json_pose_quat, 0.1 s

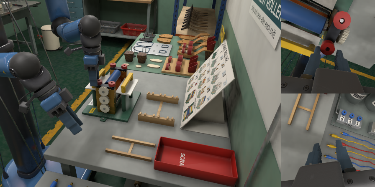R 444 -319 1007, 57 0 -82, 41 -87 29, 33. L 384 -42 1007, 0 0 -100, 23 -97 0, 32. Base. Camera 744 -788 1467, -18 82 -54, 97 24 3
{"right": {"position": [0.444, -0.319, 1.007], "rotation": [0.079, 0.923, 0.245, 0.286], "gripper": 0.033}, "left": {"position": [0.384, -0.042, 1.007], "rotation": [0.001, -0.993, -0.116, 0.001], "gripper": 0.032}, "base": [0.000, 0.000, 0.000]}

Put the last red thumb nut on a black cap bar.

{"right": {"position": [0.446, -0.320, 1.006], "rotation": [0.078, 0.923, 0.245, 0.286]}, "left": {"position": [0.410, -0.040, 1.006], "rotation": [0.000, -0.993, -0.116, 0.002], "gripper": 0.031}, "base": [0.000, 0.000, 0.001]}
